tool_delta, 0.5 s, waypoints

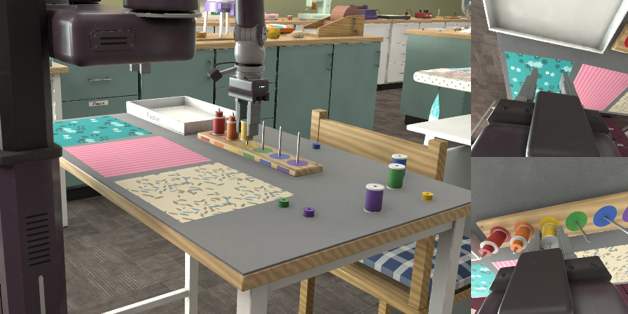R 37 324 1376, 0 100 0, 59 0 -81, 31. L -251 219 1610, 0 100 0, 59 0 -80, 46. Base. Camera 378, 1 28 96, 100 -3 0

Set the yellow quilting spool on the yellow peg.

R500500512500500500497 L500500500500500500500 B500500500
